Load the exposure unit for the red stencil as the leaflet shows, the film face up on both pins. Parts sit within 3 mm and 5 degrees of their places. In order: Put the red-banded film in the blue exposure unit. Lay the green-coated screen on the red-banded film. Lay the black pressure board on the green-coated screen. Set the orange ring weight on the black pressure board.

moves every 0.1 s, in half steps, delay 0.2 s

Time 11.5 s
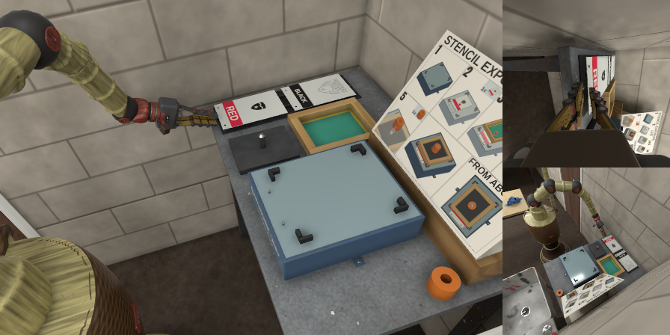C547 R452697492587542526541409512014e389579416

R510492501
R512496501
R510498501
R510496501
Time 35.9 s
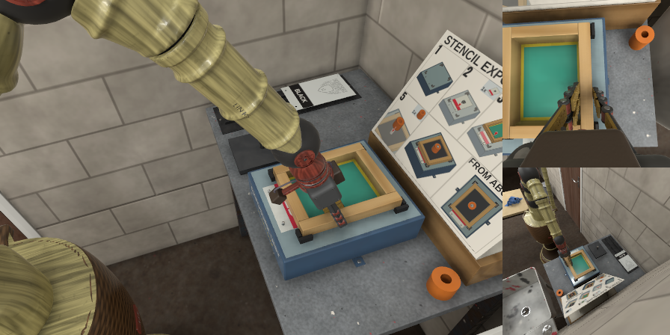C547 R536672371533593513530503405026e451524339

R498500500500500500516
hold
R498500498500500500500
hold
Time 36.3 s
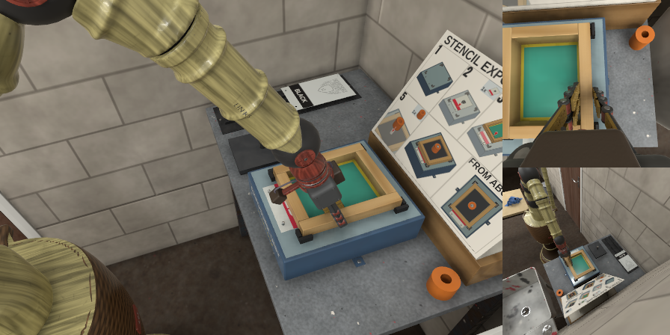C547 R536672371534593513529502404026e451524339

hold
hold
hold
hold
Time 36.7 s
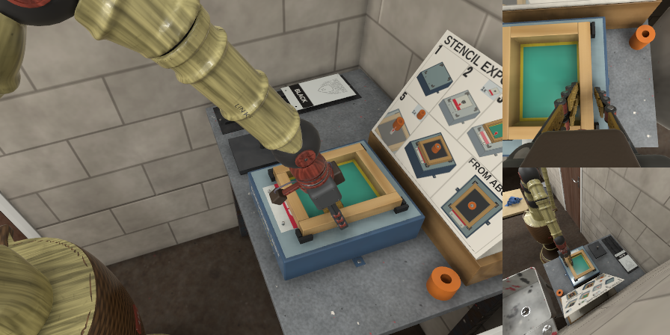C547 R536673371533593512529502404035e451524339

hold
hold
R492478496
R484458495
R474436497
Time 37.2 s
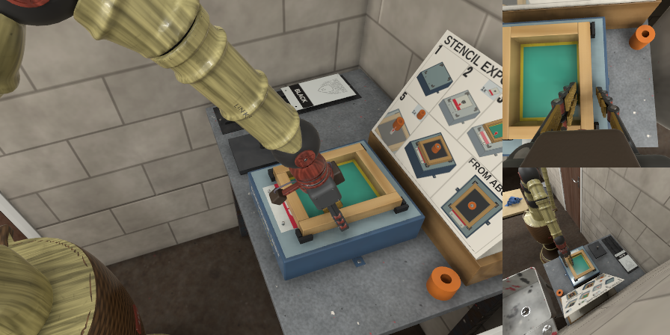C547 R535672371533593513529502404042e451524339

R462428504500498500506
R452438529500494500500
R447458557498490502500
R446482579498488504500
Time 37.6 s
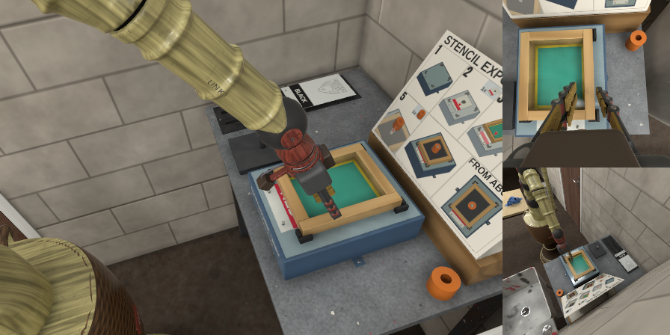C547 R529659372534593513531502405042e442516337

R447494589498486502500
R445500591498486502500
R443498589500486502500
R443498587500486502500
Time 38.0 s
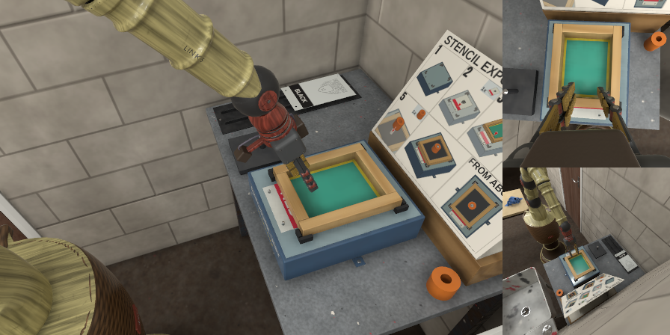C547 R519656387532594514538501408048e434513342

R443500587500484502500
R445500589500484502500
R445500591502486502500
R447502591502486502500
